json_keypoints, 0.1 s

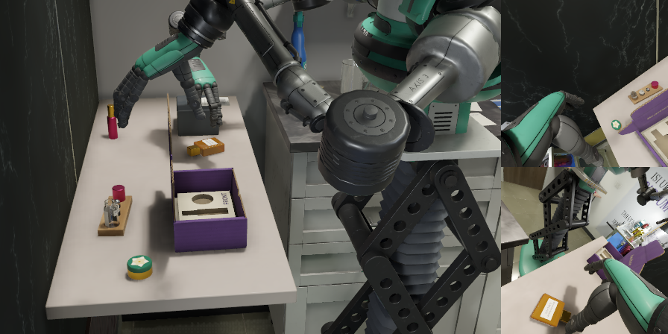R 365 -365 116, -2 4 -100, -37 93 4, 96, tips 15 -12 123, 24 106 124, 6 106 125, -10 40 66, -22 39 60. L 456 118 303, -1 0 -100, -100 0 1, 96, tips 15 12 123, 21 -106 124, 4 -106 125, -13 -107 122, -28 -104 102. Base. Camera 430 1051 660, -11 -89 -44, -99 12 2
{"right": {"points": [367.5, -369.8, 235.9, 386.6, -419.1, 113.6, 343.6, -311.5, 118.5], "thumb": [15.2, -12.1, 123.0], "index": [23.5, 105.6, 124.4], "middle": [6.3, 106.0, 125.3], "ring": [-10.1, 40.1, 65.8], "little": [-21.8, 38.7, 59.8]}, "left": {"points": [456.8, 117.7, 422.9, 397.7, 117.8, 303.4, 513.7, 117.7, 302.4], "thumb": [15.1, 12.0, 123.1], "index": [21.1, -105.7, 124.2], "middle": [4.0, -106.3, 125.3], "ring": [-12.5, -106.8, 121.6], "little": [-28.2, -104.4, 102.2]}, "base": [0.0, 0.0, 0.000]}

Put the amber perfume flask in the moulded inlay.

{"right": {"points": [368.2, -405.9, 208.2, 388.6, -455.5, 86.2, 342.3, -349.2, 90.3], "thumb": [15.1, -12.4, 123.3], "index": [23.4, 105.5, 124.7], "middle": [6.2, 106.2, 125.3], "ring": [-10.1, 40.7, 66.1], "little": [-21.5, 38.7, 59.9]}, "left": {"points": [457.0, 117.8, 423.1, 397.9, 117.9, 303.6, 513.9, 117.8, 302.5]}, "base": [0.0, -0.1, 0.000]}
